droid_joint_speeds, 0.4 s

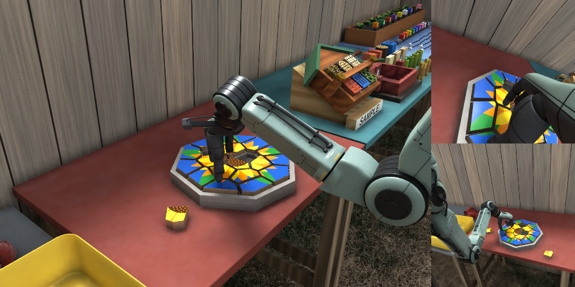R joints -6 13 101 -27 -87 44, 635 -27 78, 1 0 -100, 73 -69 1, 47, tips 20 11 149, 20 101 150, 8 52 86, -14 50 76. Torso joints 727. Base. Camera 96 667 606, 54 -70 -47, -79 -61 0

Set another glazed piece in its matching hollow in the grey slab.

[-0.53, 0.09, -0.12, -0.20, -0.21, 0.42, 0.59, 0.000, 0.000, 0.000, 0.000, 0.000, 0.000, 0.000, 0.000, 0.003, 0.000, -0.001, 0.004, 0.000, 0.000, 0.000, 0.000]
